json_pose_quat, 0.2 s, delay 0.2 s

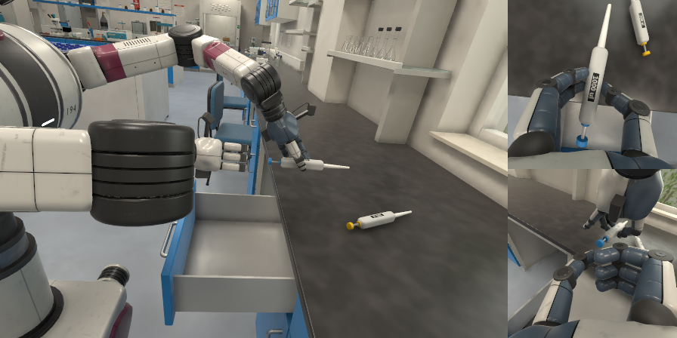R 583 165 973, 87 45 -19, 49 -82 28, 0, tips 0 0 145, 23 11 108, 0 11 108, -23 11 108. L 730 173 961, 54 3 -84, 5 -100 0, 17, tips 0 19 144, 23 -14 146, 0 -16 147, -23 -84 143. Camera 541 -482 1257, 9 89 -44, 99 -6 9
{"right": {"position": [0.583, 0.165, 0.973], "rotation": [0.059, -0.716, -0.290, -0.632], "gripper": 0.000, "thumb": [0.000, 0.000, 0.145], "index": [0.023, 0.011, 0.108], "middle": [0.000, 0.011, 0.108], "ring": [-0.023, 0.011, 0.108]}, "left": {"position": [0.730, 0.173, 0.961], "rotation": [0.007, -0.959, -0.024, -0.284], "gripper": 0.017, "thumb": [0.000, 0.019, 0.144], "index": [0.023, -0.014, 0.146], "middle": [0.000, -0.016, 0.147], "ring": [-0.023, -0.084, 0.143]}}

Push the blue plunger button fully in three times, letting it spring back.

{"right": {"position": [0.587, 0.164, 0.968], "rotation": [0.052, -0.719, -0.283, -0.633], "thumb": [0.000, -0.001, 0.144]}, "left": {"position": [0.728, 0.150, 0.968], "rotation": [0.001, -0.959, 0.000, -0.284], "gripper": 0.003, "thumb": [0.000, -0.011, 0.129], "index": [0.023, 0.008, 0.135], "middle": [0.000, 0.011, 0.133], "ring": [-0.023, -0.088, 0.140]}}
